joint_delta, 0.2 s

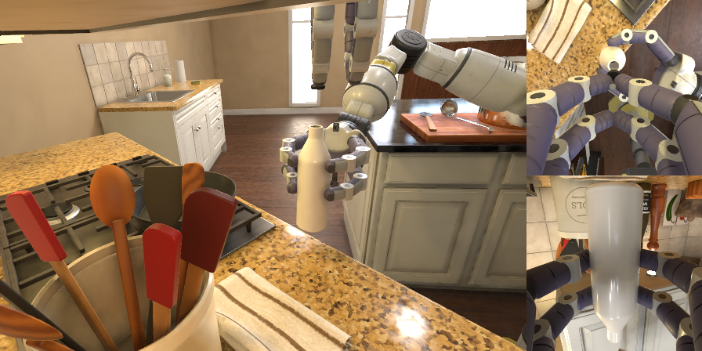R joints 115 15 -123 91 -79 -25 103, 827 234 176, 34 94 0, -94 34 0, 50, tips 30 -37 233, 29 39 233, -29 38 233, -29 -36 233. L joints 135 8 -121 40 135 -111 117, 791 224 369, 0 0 -100, 0 -100 0, 1, tips 29 11 234, 29 -15 234, -29 -11 233, -29 9 233. Torso joints 472. Camera 847 767 427, 13 -90 -42, -99 -12 -4

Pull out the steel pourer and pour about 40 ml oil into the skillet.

R500500500500489501512485t500538485i500446475m500446476r500552476 L500500500501500500500499t500487494i500528486m500524488r500476488
